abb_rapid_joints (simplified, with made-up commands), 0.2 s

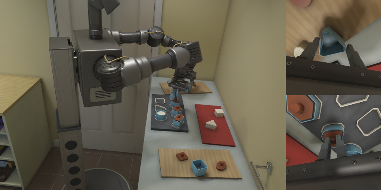R joints 100 -4 -113 83 -68 13 138, 521 3 934, 0 0 -100, -63 78 0, 14. L joints 94 2 -131 41 -64 33 -19, 683 186 906, 0 0 -100, 44 -90 0, 68. Torso joints 754. Base. Camera -113 -1131 1647, 30 82 -48, 95 -32 5
T_ROB_R: MoveAbsJ [100.4,-3.6,-112.7,83.1,-68.1,12.9,138.1], v10, fine, tool0;
T_ROB_R: g_MoveTo 14.3;
T_ROB_L: MoveAbsJ [94.3,1.5,-131.1,40.6,-64.2,33.1,-18.7], v10, fine, tool0;
T_ROB_L: g_MoveTo 67.5;
Set_torso [754.2];
Set_base [0.0,0.0,0.0];

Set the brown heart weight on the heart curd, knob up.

T_ROB_R: MoveAbsJ [100.4,-3.6,-112.7,83.0,-68.1,12.9,138.1], v10, fine, tool0;
T_ROB_R: g_MoveTo 29.3;
T_ROB_L: MoveAbsJ [94.3,1.5,-131.2,40.4,-64.1,33.3,-18.8], v10, fine, tool0;
T_ROB_L: g_MoveTo 56.5;
